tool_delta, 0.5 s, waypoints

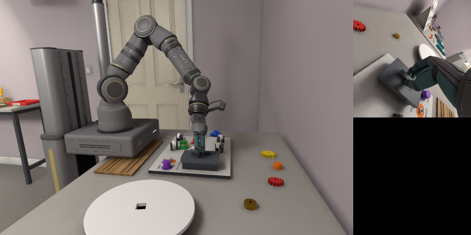R 64 256 642, 0 100 0, -24 0 -97, 8, tips 13 29 104, 20 50 105, 5 50 105. Base. Camera 319, -1 22 98, 100 5 0

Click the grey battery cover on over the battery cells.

R499502506506500500492t503523489i498488495m499490494
